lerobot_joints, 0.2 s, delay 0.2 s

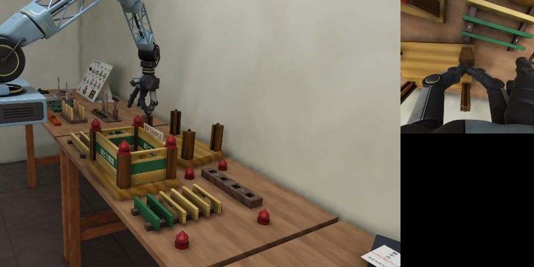R joints -9 50 22 91 -24 44 -58, 734 292 200, 0 0 -100, -16 99 0, 0, tips 0 -14 176, 30 110 168, 0 5 175, -30 110 168. Torso joints 666. Base. Camera -97 -1284 648, 57 77 -30, 82 -57 7
{"j1.pos": -8.5, "j2.pos": 49.6, "j3.pos": 22.0, "j4.pos": 91.0, "j5.pos": -24.2, "j6.pos": 44.1, "j7.pos": -58.2, "grip.pos": 0, "thumb_x.pos": 0.0, "thumb_y.pos": -14.2, "thumb_z.pos": 175.5, "index_x.pos": 30.3, "index_y.pos": 110.0, "index_z.pos": 168.2, "middle_x.pos": 0.0, "middle_y.pos": 5.1, "middle_z.pos": 175.4, "ring_x.pos": -30.3, "ring_y.pos": 110.4, "ring_z.pos": 168.2, "t1.pos": 666.4, "forward.pos": 0.0, "left.pos": 0.0, "turn_left.pos": 0.0}

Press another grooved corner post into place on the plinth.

{"j1.pos": -8.7, "j2.pos": 50.4, "j3.pos": 21.6, "j4.pos": 90.9, "j5.pos": -24.5, "j6.pos": 43.6, "j7.pos": -58.1, "grip.pos": 0, "thumb_x.pos": 0.0, "thumb_y.pos": -3.7, "thumb_z.pos": 171.3, "index_x.pos": 30.3, "index_y.pos": 111.0, "index_z.pos": 167.2, "middle_x.pos": 0.0, "middle_y.pos": -6.5, "middle_z.pos": 171.1, "ring_x.pos": -30.3, "ring_y.pos": 111.4, "ring_z.pos": 167.2, "t1.pos": 665.4, "forward.pos": 0.0, "left.pos": 0.0, "turn_left.pos": 0.0}
